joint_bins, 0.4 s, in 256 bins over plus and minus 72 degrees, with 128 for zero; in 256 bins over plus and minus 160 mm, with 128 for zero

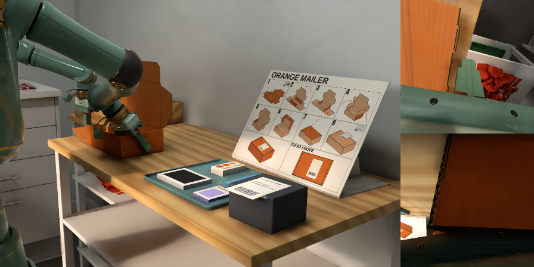R joints 68 9 -102 84 54 -95 114, 509 -28 25, 58 -14 -81, -5 98 -20, 22. L joints 64 52 -83 78 98 -81 53, 488 371 16, 0 0 -100, -4 100 0, 0. Torso joints 364. Base. Camera -161 -1230 375, 58 79 -22, 80 -59 0

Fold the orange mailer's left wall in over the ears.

128 128 128 128 128 128 128 51 130 128 128 132 130 124 134 0 128 128 128 128
